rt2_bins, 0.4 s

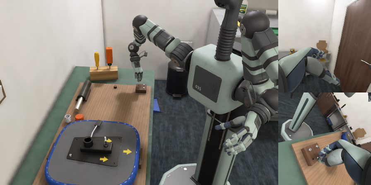R 88 -546 89, 1 -2 -100, 34 94 -2, 3, tips 13 29 105, 20 45 106, 6 45 106, -8 35 51. L 433 309 469, 75 -46 -47, -61 -76 -23, 81, tips 13 10 103, 18 -89 104, 3 -89 105, -11 -90 102. Base. Camera 944 594 992, -49 -65 -58, -81 59 2

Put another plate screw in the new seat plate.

0 171 170 142 128 128 128 255 128 128 128 128 128 128 128 128 128 128 128 128 128 128 128 128 128 128 0 128 128 128 128 128 128 128 128 128 128 128 128 128 128 128
